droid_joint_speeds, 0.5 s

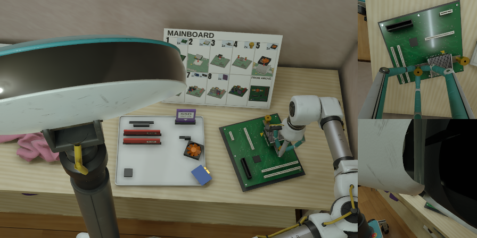R joints 115 65 -119 81 -81 81 -150, 569 -438 70, 0 0 -100, 95 -30 1, 19, tips 0 -13 198, 12 10 199, -15 11 200. Torso joints 280. Base. Camera -144 -150 1472, 48 6 -88, 17 -99 3

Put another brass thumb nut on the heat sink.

[-0.02, -0.02, 0.01, -0.04, 0.01, 0.00, -0.02, 0.98, 0.000, 0.000, 0.000, 0.000, 0.000, 0.000, 0.002, -0.003, -0.003, 0.000, 0.000, 0.000, 0.000]
